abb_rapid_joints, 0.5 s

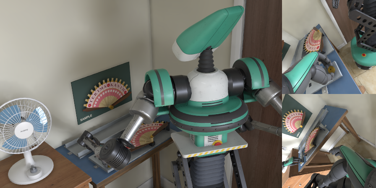R joints -55 24 5 134 80 -49 25, 180 -84 108, -17 96 -23, 85 2 -53, 96, tips 15 -12 123, 21 106 124, 4 106 125, -13 107 122, -28 104 102. L joints -45 38 35 104 90 -72 -86, 211 434 23, -1 -1 -100, -53 85 0, 18, tips 15 -30 124, 24 -64 126, 6 -62 125, -10 -40 63, -21 -39 57. Torso joints 338. Base. Camera -1118 473 1015, 89 -16 -42, -20 -98 -6
T_ROB_R: MoveAbsJ [-55.1,23.6,4.7,133.6,79.9,-48.9,25.3], vmax, fine, tool0;
T_ROB_R: g_MoveTo 96.0;
T_ROB_R: Set_thumb [14.9,-12.1,123.1];
T_ROB_R: Set_index [21.1,105.7,124.2];
T_ROB_R: Set_middle [3.9,106.4,125.3];
T_ROB_R: Set_ring [-12.5,106.7,121.6];
T_ROB_R: Set_little [-28.2,104.4,102.2];
T_ROB_L: MoveAbsJ [-45.0,38.2,35.1,103.9,89.7,-71.5,-85.8], vmax, fine, tool0;
T_ROB_L: g_MoveTo 18.0;
T_ROB_L: Set_thumb [14.6,-30.3,124.1];
T_ROB_L: Set_index [23.7,-64.4,125.7];
T_ROB_L: Set_middle [6.3,-62.4,124.9];
T_ROB_L: Set_ring [-9.9,-40.2,63.4];
T_ROB_L: Set_little [-21.0,-39.2,57.0];
Set_torso [338.2];
Set_base [0.0,0.0,0.0];

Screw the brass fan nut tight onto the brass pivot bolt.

T_ROB_R: Set_index [21.1,105.6,124.2];
T_ROB_R: Set_ring [-12.6,106.7,121.6];
T_ROB_L: MoveAbsJ [-46.2,38.3,37.0,105.9,90.2,-72.6,-84.4], vmax, fine, tool0;
T_ROB_L: g_MoveTo 3.1;
T_ROB_L: Set_thumb [15.8,-35.4,123.1];
T_ROB_L: Set_index [23.1,-59.9,124.7];
T_ROB_L: Set_middle [6.1,-60.7,124.2];
T_ROB_L: Set_ring [-9.9,-41.2,59.7];
T_ROB_L: Set_little [-20.4,-40.2,55.5];
Set_base [-0.1,0.0,0.0];
